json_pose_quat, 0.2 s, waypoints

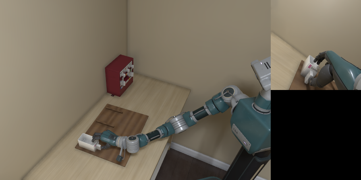R 791 -242 68, 53 -37 -76, 62 -44 65, 54, tips 15 11 125, 24 80 125, 6 80 126, -10 40 66, -21 39 60. Base. Camera 777 494 1050, -20 -75 -63, -97 24 2
{"arm": {"position": [0.791, -0.242, 0.068], "rotation": [0.308, 0.833, 0.431, 0.160], "gripper": 0.054, "thumb": [0.015, 0.011, 0.125], "index": [0.024, 0.080, 0.125], "middle": [0.006, 0.080, 0.126], "ring": [-0.010, 0.040, 0.066], "little": [-0.021, 0.039, 0.060]}, "base": [0.000, 0.000, 0.000]}

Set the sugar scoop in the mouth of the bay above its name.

{"arm": {"position": [0.793, -0.243, 0.050], "rotation": [0.309, 0.832, 0.431, 0.161], "gripper": 0.046, "thumb": [0.015, 0.015, 0.125], "index": [0.024, 0.075, 0.125], "middle": [0.007, 0.074, 0.126]}}
